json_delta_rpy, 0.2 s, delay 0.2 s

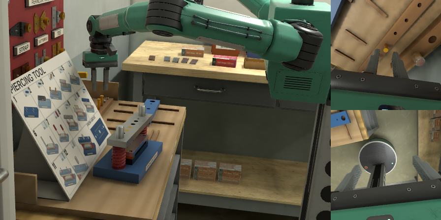R 410 -204 341, 0 1 -100, 0 -100 -1, 110. L 697 124 117, -1 1 -100, 87 50 -1, 27. Base. Camera 254 1670 566, 13 -94 -31, -99 -16 6

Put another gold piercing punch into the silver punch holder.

{"right": {"position": {"x": -0.3, "y": 0.3, "z": 0.2}}, "left": {"position": {"x": -0.2, "y": 0.5, "z": -1.9}}}
